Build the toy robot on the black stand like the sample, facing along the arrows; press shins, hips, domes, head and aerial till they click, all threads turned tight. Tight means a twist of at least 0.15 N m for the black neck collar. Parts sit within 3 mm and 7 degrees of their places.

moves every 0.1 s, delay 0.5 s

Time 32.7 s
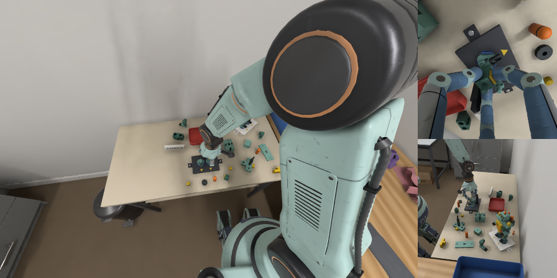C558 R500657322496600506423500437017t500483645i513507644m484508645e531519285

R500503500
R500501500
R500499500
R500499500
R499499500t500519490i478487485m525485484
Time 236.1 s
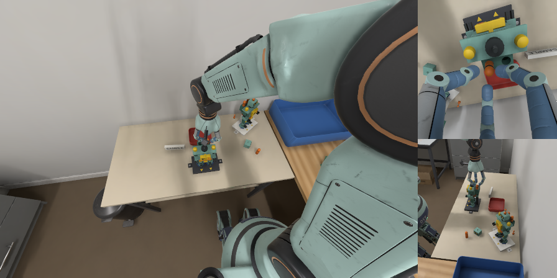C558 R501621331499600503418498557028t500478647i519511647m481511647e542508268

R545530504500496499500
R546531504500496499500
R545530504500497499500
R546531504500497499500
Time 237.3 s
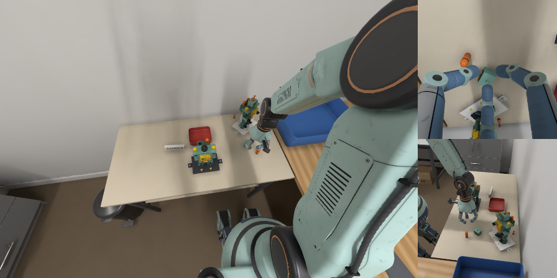C558 R561654337499600499410500544029t500478646i519511647m481511647e556519289

hold
R500506501
R500513501
R500515500
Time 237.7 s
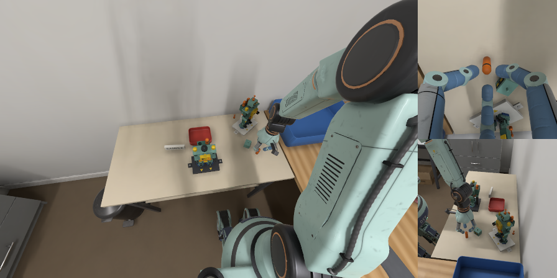C558 R566658337500600500410500543029t500478646i519511647m481511647e558521292

R500513500
R500507500
R500502500
hold
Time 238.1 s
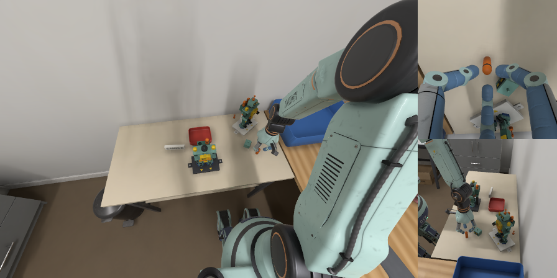C558 R566660338500600500410500543029t500478646i519511647m481511647e558522294

hold
Rt500511500i495497500m509495500
hold
Rt500505500i495497500m505497500
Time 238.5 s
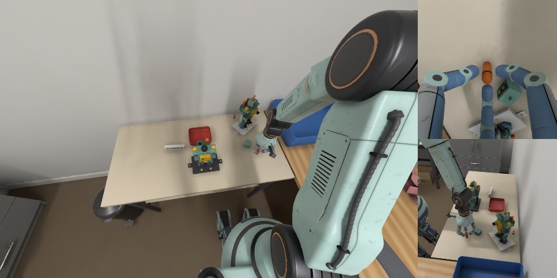C558 R566664338500600500410500543029t500478646i519511647m481511647e559524297

Rt500503500i495497499m504498499
Ri497499499
Rt500505498i494497497m507496497
Rt500508496i490494494m511494494
Rt500509495i488493493m512493493
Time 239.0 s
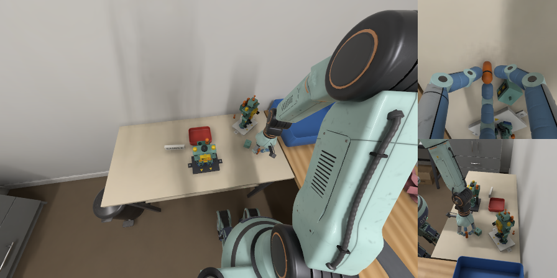C558 R566664338500600500410500543015t500487647i516509647m487507647e559524296

Rt500505497i492495496m508496495
Rm508496496
Ri493496496
hold
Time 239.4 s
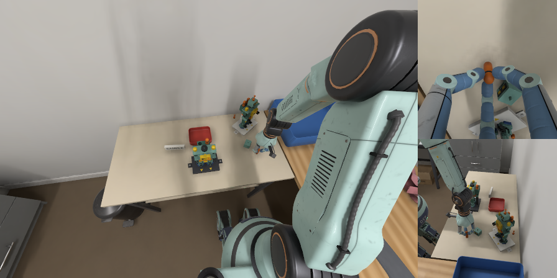C558 R566664338500600500410500543012t500488647i514508647m488507647e559524296

hold
R499491500
R496481500
R486472498
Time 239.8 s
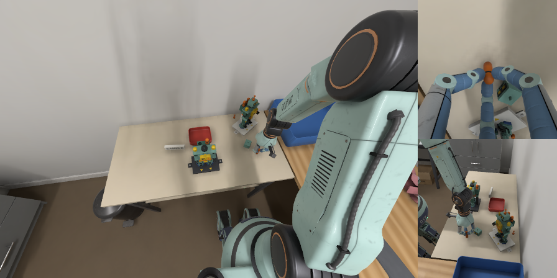C558 R566664338500600500410500543012t500488646i514508646m489506646e559524296

R475467497
R466467497499500501500
R461471496t500507497i491495496m510495495
R458472497t500508496i490494495m511495494
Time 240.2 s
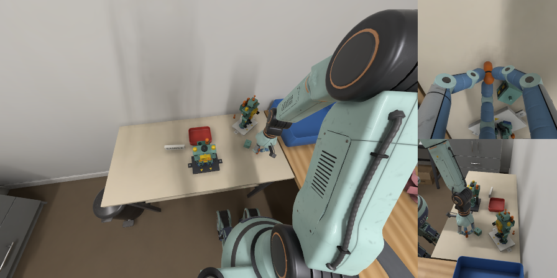C558 R565661338500600500410500543012t500488646i514508646m489506646e558522293

R457473496499500501500i489494495
R457472496499500502500
R457472496
R458472497i489494494
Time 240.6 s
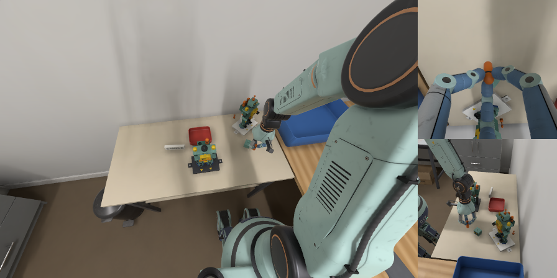C558 R551646336500600500410500543012t500488646i514508646m489506646e552514282

R458472497499500502500
R458472497
R458472496
R458472496
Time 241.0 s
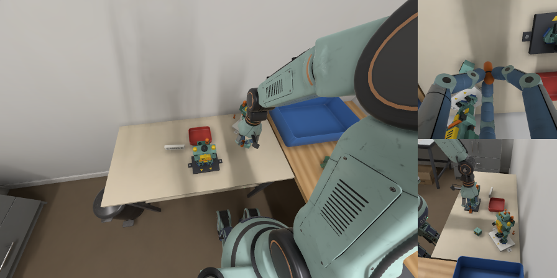C558 R535635335499600500410500543011t500488646i514508647m489506646e548510273

R458473497499501502500
R456479497
R456489497
R466509498
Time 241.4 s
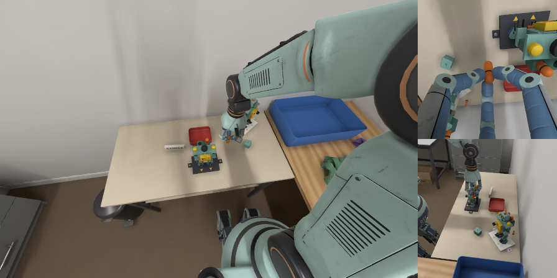C558 R514621333498600499410499543011t500488646i514508647m489506646e545508268

R478527499
R490529499
R497521499
R500510500500500501500
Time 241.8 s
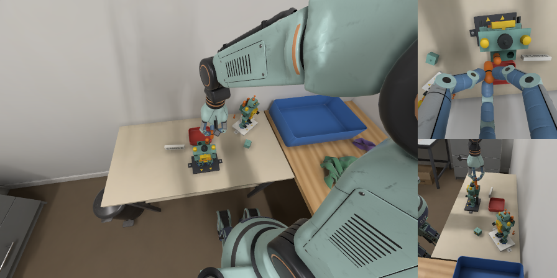C558 R495612331497600499410498544011t500488646i514508647m489506646e541508268

Rt500505498i492495496m507498497
hold
hold
R501501500
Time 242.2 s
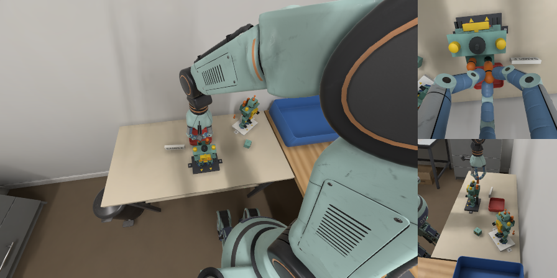C558 R490623330497600498410498544011t500488646i514508647m489506646e536511273

R501502501501499500500
R500503501
R500503500
R500504500
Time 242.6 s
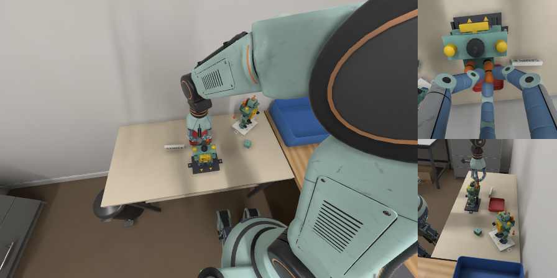C558 R490623330496600498410498544012t500488646i514508647m489507646e536512274

R500504500
R500504500i491495496m507497497
R500503500
R500502500i490495495
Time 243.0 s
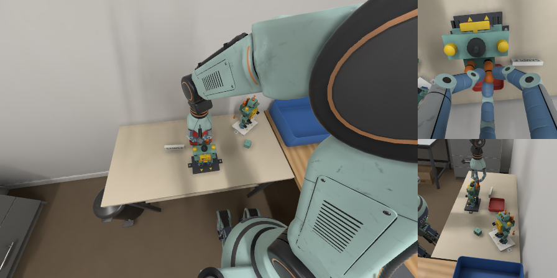C558 R490624330496600499410497543012t500488646i514508647m489507646e536512274

Rm508497496
Rt501506497
Rt501506497
hold
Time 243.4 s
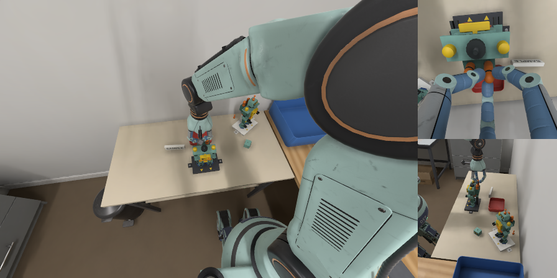C558 R490626330496600499410497543012t500488646i514508647m489507646e536512275

R500504500
R500509500
R500509500
R500507500
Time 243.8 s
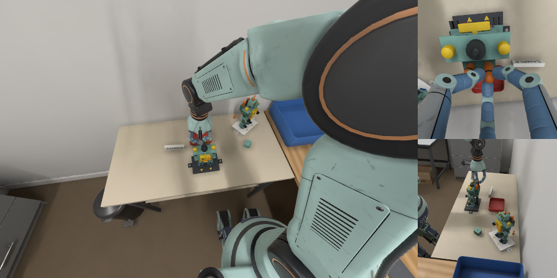C558 R490626330496600499410497543011t500488646i514508647m489507646e535512275

hold
hold
Rt501504498i492496496m506497497
Rt500501499i497499499m502499499
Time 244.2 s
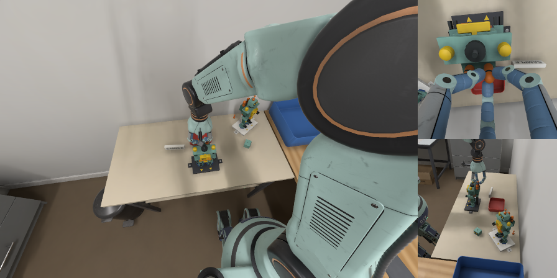C558 R490629330496600499410497543011t500488646i514508647m489507646e535513276

Rt500499500i501500500m499501500
Rt500497500i503502500m497502500
Rt500495500i504502500m496503500
hold
Rt500496500i501500500m497502500
Rt500497501i499500500m497501500
hold
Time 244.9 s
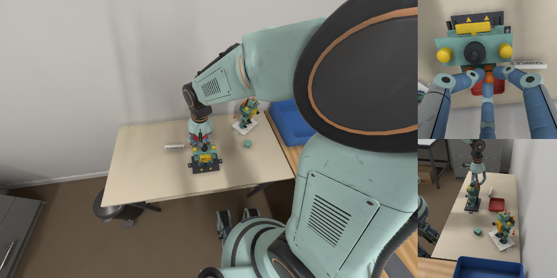C558 R490630330496600499410497543015t500487646i516509647m488508646e534513276

hold
R500492500t500487500i510506500m489506500
R502482501t500485500i512507500m487507500
R512476503500503499500i511506500
R523475506500505499500
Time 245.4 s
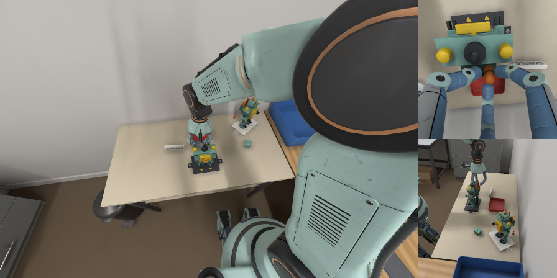C558 R490630330496600499410497543024t500481646i518510647m483510646e534513276

R535484510499508499500
R544496513499510499500
R547504514500510499500
R546509513500510499500
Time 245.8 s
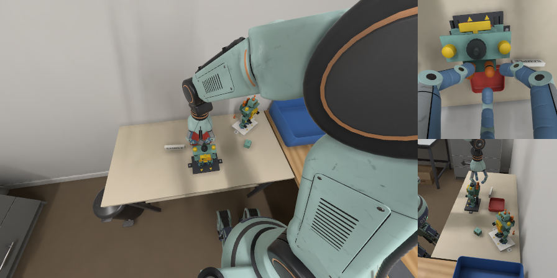C558 R492623331497600499410497544049t500467647i527516647m472516646e537511273

R545516513500510499500
R543522513500509498500
R538529511501508498500
R535534510501508498500
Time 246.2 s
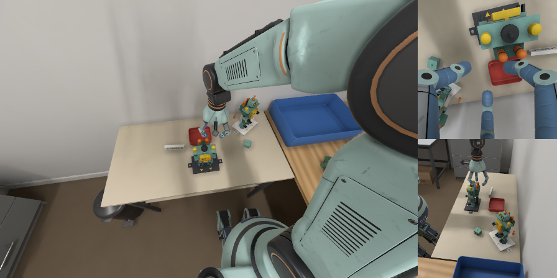C558 R512621337497600499418498558053t500466647i530517647m470517646e543509271

R532537510500507499500
R531539509500507499500
R531540509501507499500
R530538509501507499500
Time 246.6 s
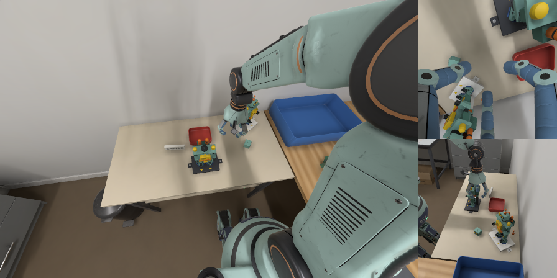C558 R528629342498600499426499567053t500466647i530517647m470517646e546511277

R527535508501506499500
R525532507501505499500
R518524505500504499500
R511514504
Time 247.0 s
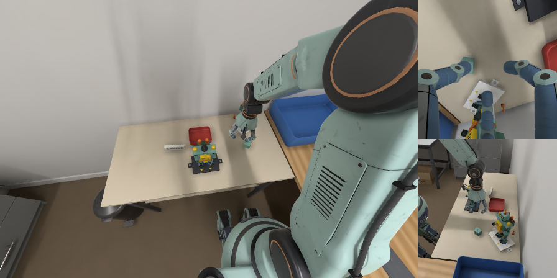C558 R542646346499600499433500575053t500466647i530517647m470517646e549518289

R505507502501501499500
R502502500
hold
hold
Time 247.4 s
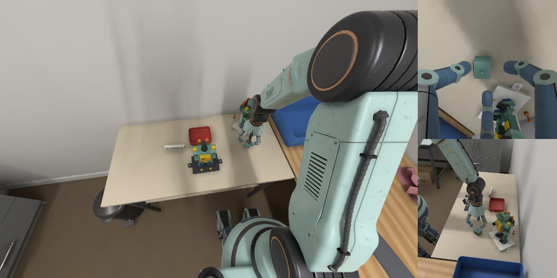C558 R552659349500600499439500580053t500466647i530517647m470517646e552526298

R500509501
R500517501
R500519500
R500516500
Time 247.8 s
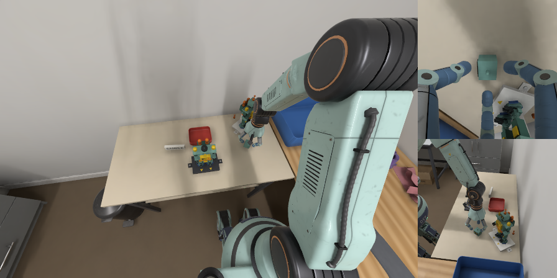C558 R554661350500600500440500580053t500466647i530517647m470517646e553527300

R500509499
R500503500
hold
hold
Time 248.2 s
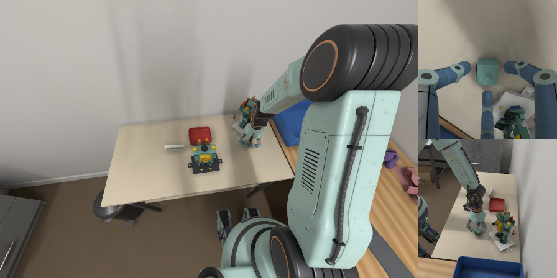C558 R554667350500600500440500580053t500466647i530517647m470517646e553530303

Rt500506500i494497500m505497500
Rt500512500i489494500m510494500
Rm510494500
Rt500503499i495497498m504498499
Rt500505498i492495496m507496497
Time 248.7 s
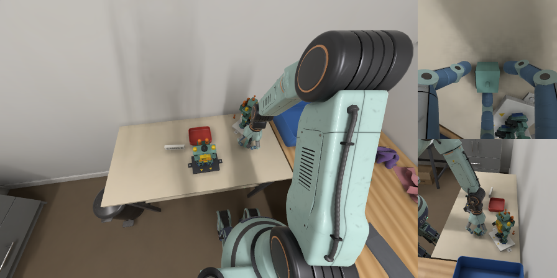C558 R554669350500600500440500580053t500466647i530517647m470517646e553532305

Rt500507496i490494494m509495495
Ri490494496m509495496
hold
hold
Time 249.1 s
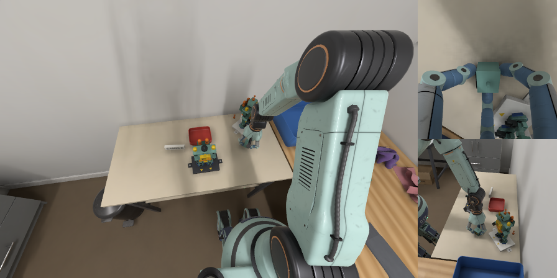C558 R554669350500600500440500580039t500473647i523514648m476514647e553531305

R498490499t500508498m509495497
R495480498500501500500i490494496
R487472494
R478467490500502500500
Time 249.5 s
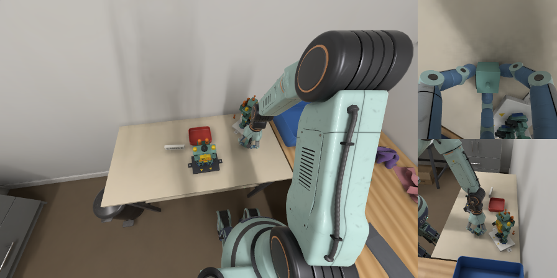C558 R554669350500600500440500580037t500474646i523513646m477513646e553531305

R472465487499503500500
R470464486499503500500
R469464485499503500500
R467464485500503501500
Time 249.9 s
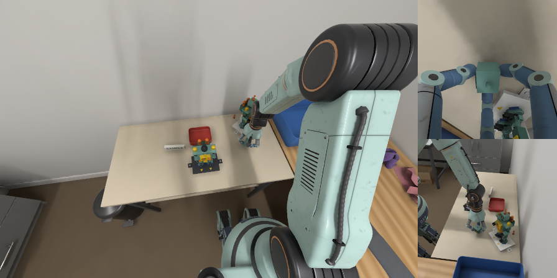C558 R549660348500600500441500581037t500474646i523513646m477513646e551526299

R466466484500506501500
R466467484499510500500
R465469484499514500500
R463471484499518501500
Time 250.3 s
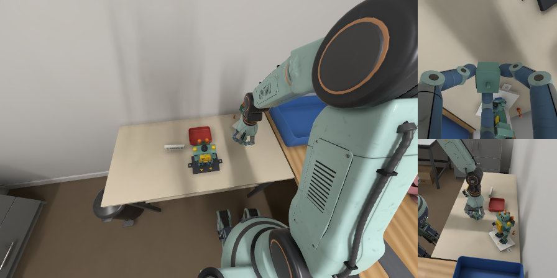C558 R538646343501600500445501583037t500474646i523513646m477513646e547517286

R462473483499524501500
R461474482499528501500
R460476482499531501500
R460479483499533500500t500508497i491493496
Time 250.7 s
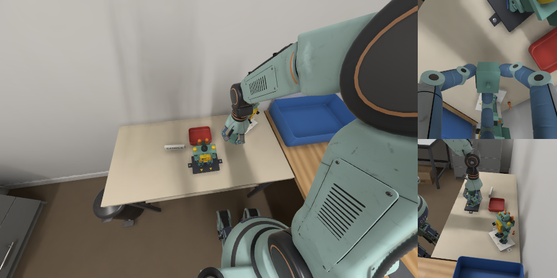C558 R521630334501600500460500592037t500474646i523513646m477513646e545510274

R463487484500531500500
R470497487500525501500
R482507492499516501500
R492513497499507501500
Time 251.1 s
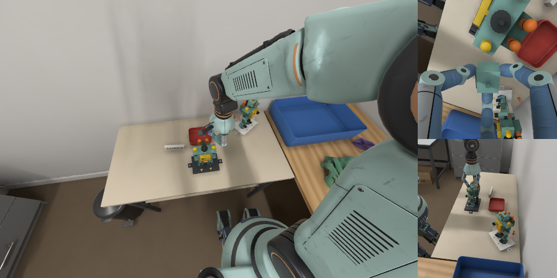C558 R505619326501600500503500600037t500474646i523513646m477513646e544507266

R498510499
R500504500
R500500500500500500500
R500500500
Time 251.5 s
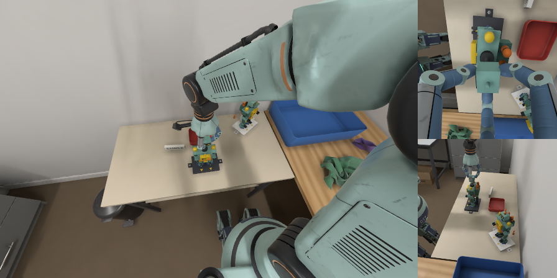C558 R494619321501600499534500594037t500474646i523513646m477513646e541508266

hold
hold
hold
R500501501499501500500
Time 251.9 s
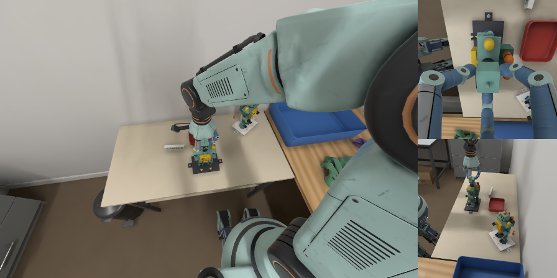C558 R494620321500600499534501594037t500474646i523513646m477513646e540508267

R500503501
R500504500
R500504499
R500504500
R500504500
R500504500
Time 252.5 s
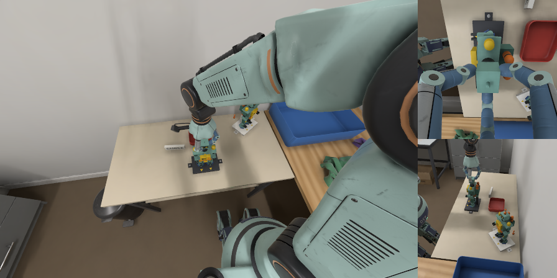C558 R494621321501600498535501594037t500474646i523513646m477513646e540508268

hold
hold
hold
R500503500t500514494i483489492m517490492
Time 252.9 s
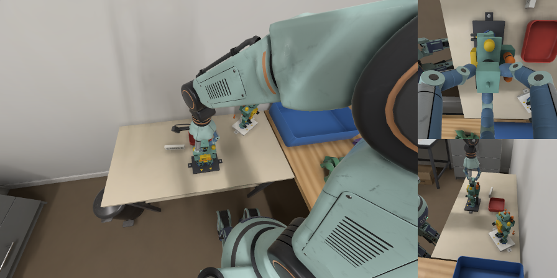C558 R494623321501600498535501594037t500474646i523513646m477513646e539509268

R500506500t500523489i473483484m527484484
R500507500t500524488i471482482m528483482
R500507500t500524488
R500508501i471482482m527484484
R500508501
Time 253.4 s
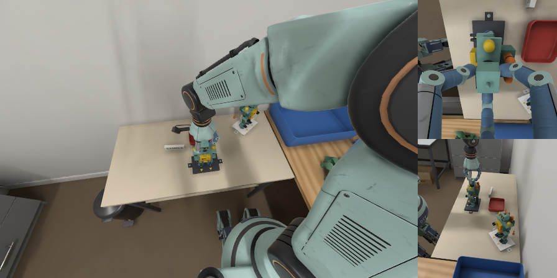C558 R494624321500600498535501594036t500474646i523513646m477513646e539509268

hold
hold
R499504500
R499502500
